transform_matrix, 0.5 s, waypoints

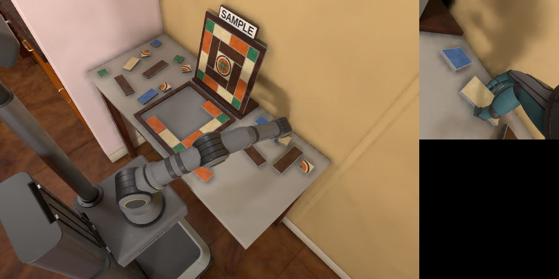R 669 -111 14, 0 0 -100, 97 23 0, 45, tips 13 10 105, 18 67 106, 3 67 105. Base. Camera 4 -394 960, 38 41 -83, 74 -67 1
matrix: -0.230 0.973 0.001 0.669 0.973 0.230 0.000 -0.111 -0.001 0.001 -1.000 0.014; gripper: 0.045; thumb: 0.013 0.010 0.105; index: 0.018 0.067 0.106; middle: 0.003 0.067 0.105
base: 0.000 0.000 0.000

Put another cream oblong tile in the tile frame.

matrix: -0.221 0.975 0.000 0.666 0.975 0.221 -0.001 -0.106 -0.001 0.000 -1.000 0.032; gripper: 0.028; thumb: 0.014 0.022 0.104; index: 0.018 0.058 0.104; middle: 0.003 0.062 0.104
